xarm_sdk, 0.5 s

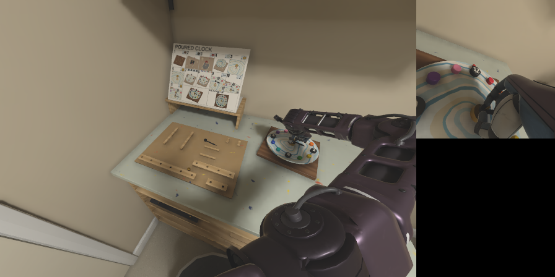R 280 -650 60, -1 -5 -100, -18 -98 5, 4, tips 14 27 90, 15 50 91, 5 38 53, -9 36 47, -18 35 42. Base. Head -34 44. Camera 118 -50 532, 60 -40 -69, -56 -83 0
arm.set_servo_cartesian([280.4, -650.3, 59.9, 177.0, 0.2, -10.4])
arm.set_gripper_position(45)
arm.move_thumb(14.4, 26.8, 90.1)
arm.move_index(15.1, 49.8, 91.4)
arm.move_middle(5.3, 37.6, 52.9)
arm.move_ring(-8.7, 36.0, 47.1)
arm.move_little(-18.5, 35.5, 42.4)
base.move(0.0, 0.0, 0.0)
head.move(-33.9, 43.6)

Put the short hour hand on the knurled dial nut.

arm.set_servo_cartesian([281.7, -651.3, 58.1, 177.0, 0.1, -2.0])
arm.set_gripper_position(0)
arm.move_thumb(16.9, 44.0, 80.8)
arm.move_index(19.2, 33.1, 80.3)
arm.move_middle(5.3, 37.6, 52.8)
arm.move_ring(-9.0, 35.3, 47.1)
arm.move_little(-18.1, 35.5, 42.3)
base.move(-0.1, -0.1, 0.0)
